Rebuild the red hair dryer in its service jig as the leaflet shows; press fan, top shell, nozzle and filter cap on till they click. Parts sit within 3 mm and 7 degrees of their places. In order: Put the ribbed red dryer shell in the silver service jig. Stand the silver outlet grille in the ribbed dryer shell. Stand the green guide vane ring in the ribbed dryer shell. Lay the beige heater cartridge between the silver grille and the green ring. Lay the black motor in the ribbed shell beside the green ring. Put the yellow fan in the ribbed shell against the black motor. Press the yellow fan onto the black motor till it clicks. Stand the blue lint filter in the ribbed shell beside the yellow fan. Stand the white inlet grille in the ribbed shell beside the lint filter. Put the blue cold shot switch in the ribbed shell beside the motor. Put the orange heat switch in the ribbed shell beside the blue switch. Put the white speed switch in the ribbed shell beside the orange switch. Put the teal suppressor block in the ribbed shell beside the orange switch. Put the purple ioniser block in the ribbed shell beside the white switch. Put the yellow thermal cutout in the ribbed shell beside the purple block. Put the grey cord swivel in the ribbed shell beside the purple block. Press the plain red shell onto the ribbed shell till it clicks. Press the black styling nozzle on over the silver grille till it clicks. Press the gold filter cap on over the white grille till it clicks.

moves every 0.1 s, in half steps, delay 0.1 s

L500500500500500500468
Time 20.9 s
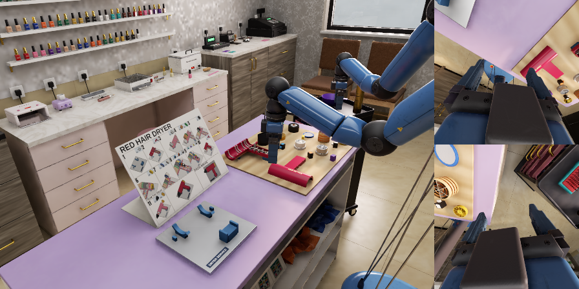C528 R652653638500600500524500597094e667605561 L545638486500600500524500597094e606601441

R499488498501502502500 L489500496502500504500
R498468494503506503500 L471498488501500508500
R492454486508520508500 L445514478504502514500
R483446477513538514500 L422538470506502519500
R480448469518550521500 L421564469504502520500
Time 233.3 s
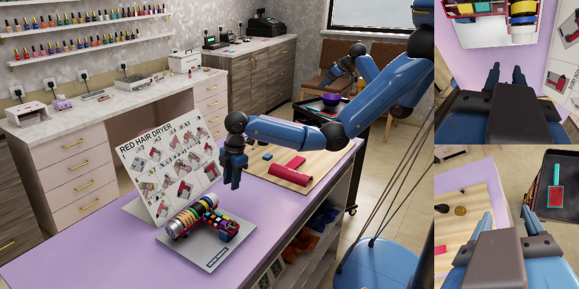C528 R633625647455578544569500572068e700637583 L508660479490599499443495582031e592619481

R488400512532500534500 L521492630498530510500
R491428508527500528500 L521494630498528512500
R494456507519500520500 L521496630498528512500
R495478504513500514500 L520496628498530510500
R497492503508500508500 L521496630498530510500
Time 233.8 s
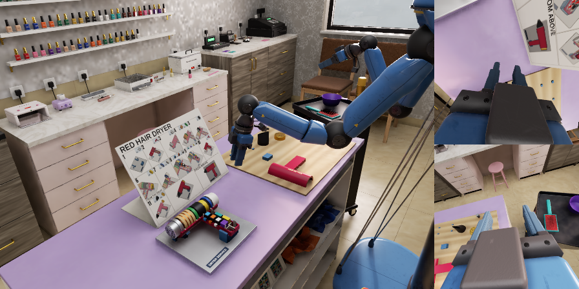C528 R630602649438551560569500572068e700637582 L514658514479598500468493595031e600624495

L521498630498530512500
L521500630498530512500
L521500630498530510500
L521500630498530510500
L521502630498528512500
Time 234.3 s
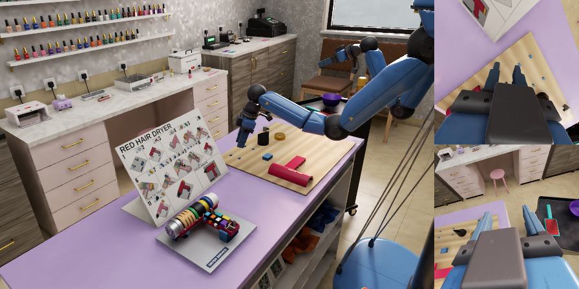C528 R630601650437547561569500572068e702637581 L520658550471596504497495600031e603622509

L521506630498528512500
L521508624498528510500
L520510613498526510500
L515512590499520509500
L510512563501514506500
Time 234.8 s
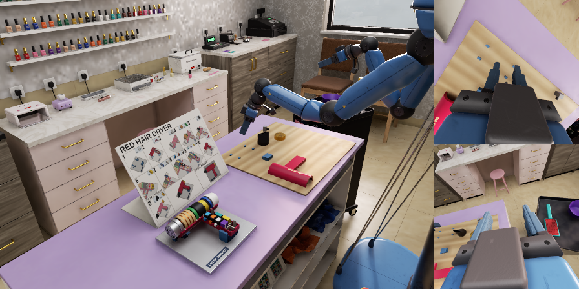C528 R630601650437547561569500572068e702637581 L525660585463593510524499597031e605615524

L506512534501508502500
L502510514501504502500
hold
L500500500
hold
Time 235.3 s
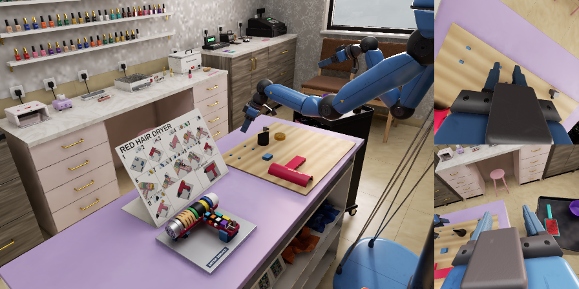C528 R630601650437547561569500572068e702637581 L527663594461591513531500595031e605612529

hold
B500498500
B500489500
B500477500
B500465500
B500456499
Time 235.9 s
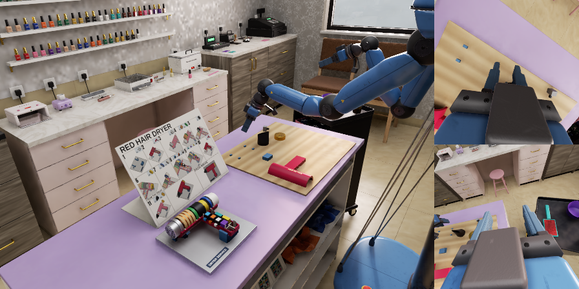C528 R632600652437547561569499572068e705637585 L529663597462591513531499595031e608612533

R508502509 B500449499
B500446499
B500446499
L498500496 B500449500
B500454500
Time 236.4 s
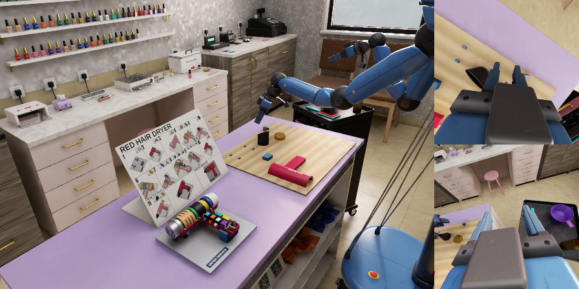C528 R651601675437547561570500572068e722637606 L548663621461591513531500595031e625612555

B500463499
B500473499
B500485500
hold
hold
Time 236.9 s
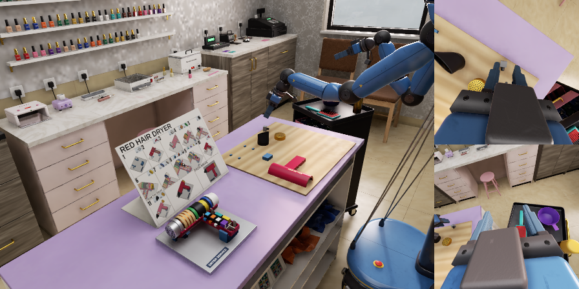C528 R663601690437547561570501572068e734637620 L560663635461591513531500595031e637612569

hold
hold
hold
hold
hold
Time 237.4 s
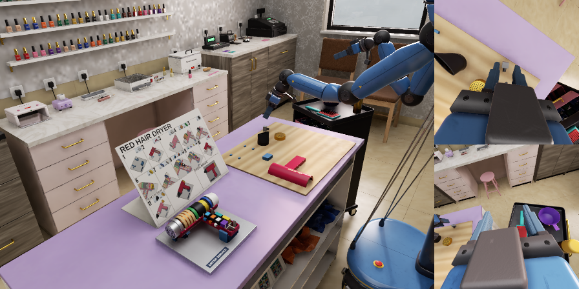C528 R662601689437547562570500572068e733637620 L559663634461591513531499595031e636612568

hold
hold
hold
L495508498
L490516498
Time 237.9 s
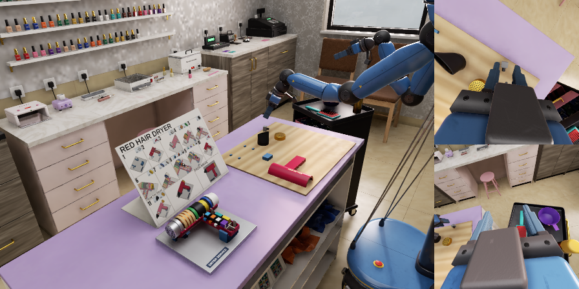C528 R662601689437547562570500572068e733637620 L559663634461591513531500595031e636612569

L492518497
L497514499
L499508498
L500502500
hold
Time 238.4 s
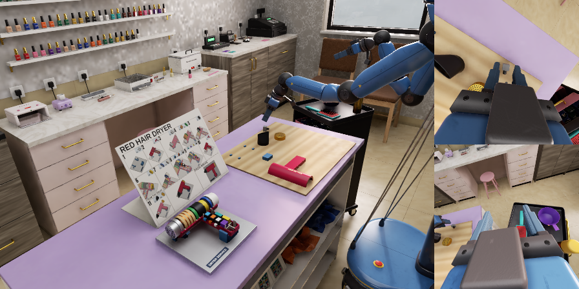C528 R662601689437547561570500572068e733637620 L557667634461591513531500595031e635611569

hold
hold
hold
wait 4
L501500502
hold
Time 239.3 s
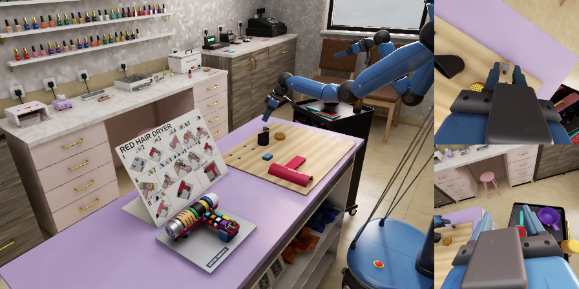C528 R662601689437547561570500572068e733637620 L557667634461591513531500595031e635611569

hold
hold
L503514501
L504530500498498501500
L504538500
L503538501
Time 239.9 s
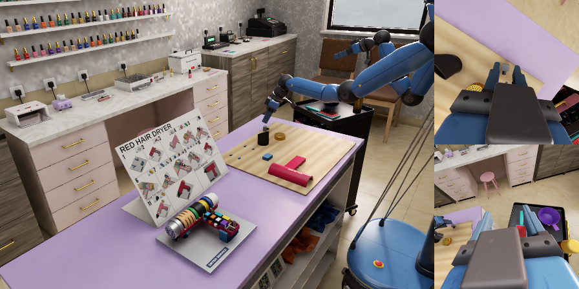C528 R662601689437547562570500572068e733637620 L558670634461591512531500595031e636611569

L502530499
L502518499
L500508500
L500502500
hold
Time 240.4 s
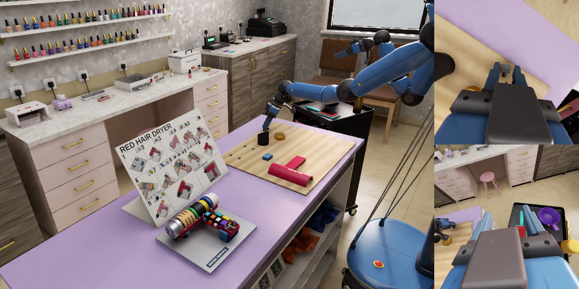C528 R662601689437547561570500572068e733637620 L558677634461591512530501595031e635610570

hold
hold
L499500498500500500469
L497500497
hold
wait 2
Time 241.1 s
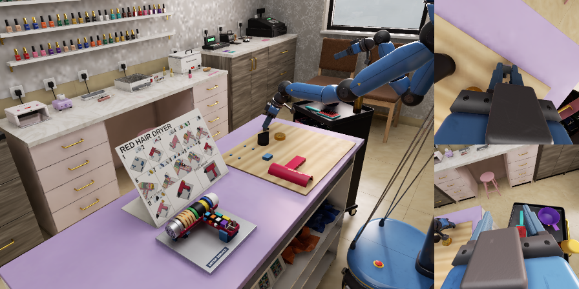C528 R662601689437547561570500572068e733637620 L557677634461591512530500595019e635610570

L502478499
L501456493
L498442464500502500500
L497438427499506498500
L496448399499508498500
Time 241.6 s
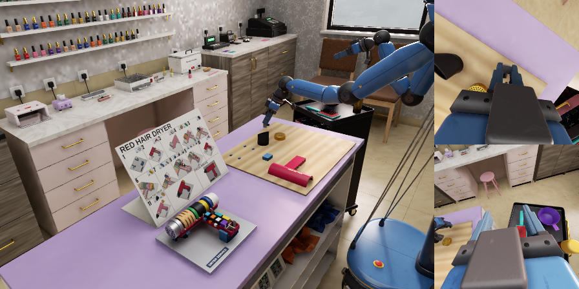C528 R662601689437547561570500572068e733637620 L557669631461591512531500595018e637614567

L494462381500508500500
L493474372500510500500
L494480370500510500500
L495484372498510501500
L494488370497510499500
